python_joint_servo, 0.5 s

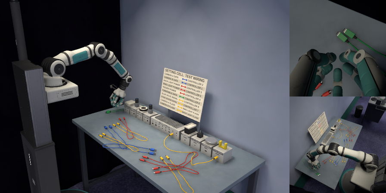R joints -11 73 64 19 64 28, 603 183 908, -39 22 -90, 79 -43 -44, 21, tips 0 -18 147, 18 -6 146, 11 15 146, -11 15 146, -17 -6 146. Torso joints 878. Base. Camera -516 -1625 1748, 59 73 -34, 78 -62 0
arm.servo_j([-0.196, 1.281, 1.123, 0.330, 1.117, 0.495])
arm.gripper.move(0.021)
arm.move_thumb(0.000, -0.018, 0.147)
arm.move_index(0.018, -0.006, 0.146)
arm.move_middle(0.011, 0.015, 0.146)
arm.move_ring(-0.011, 0.015, 0.146)
arm.move_little(-0.017, -0.006, 0.146)
torso.move(0.878)
base.move(0.000, 0.000, 0.000)

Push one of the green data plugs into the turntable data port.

arm.servo_j([-0.310, 1.365, 0.983, 0.217, 1.174, 0.377])
arm.move_index(0.018, -0.005, 0.146)
arm.move_middle(0.011, 0.015, 0.147)
arm.move_little(-0.018, -0.006, 0.146)
